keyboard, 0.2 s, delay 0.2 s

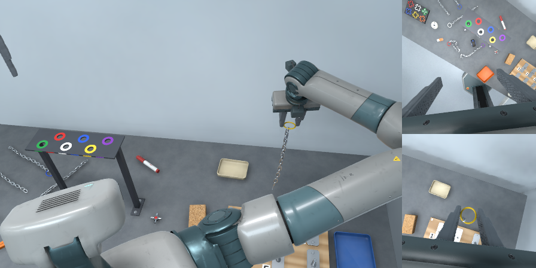R 214 813 848, 2 93 37, 100 -1 -2, 38. L -533 455 668, 0 100 0, 87 0 49, 128. Base. Camera 1199, -6 70 71, 100 8 0

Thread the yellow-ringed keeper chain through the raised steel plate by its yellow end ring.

R> a35 r21 w2 q3 x38
